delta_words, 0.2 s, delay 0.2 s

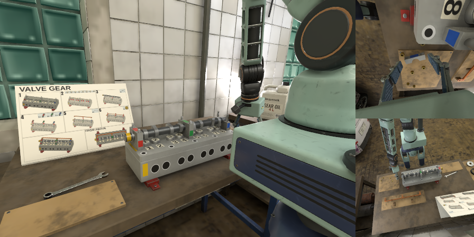R 306 279 716, 17 97 20, -76 0 65, 84. Base. Camera 1159, 1 27 96, 100 -2 0

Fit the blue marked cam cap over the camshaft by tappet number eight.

R right 2 down 13 away 3 tipaway 0 B500500500
